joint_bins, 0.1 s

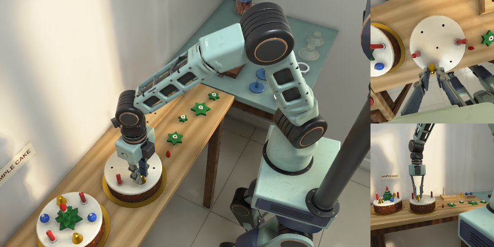R joints -42 22 -20 112 10 47 30, 431 190 116, 1 1 -100, -23 -97 -1, 20. Torso joints 390. Camera 130 708 1018, 20 -63 -75, -95 -31 1

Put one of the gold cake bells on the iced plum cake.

128 129 128 128 128 127 128 32 128
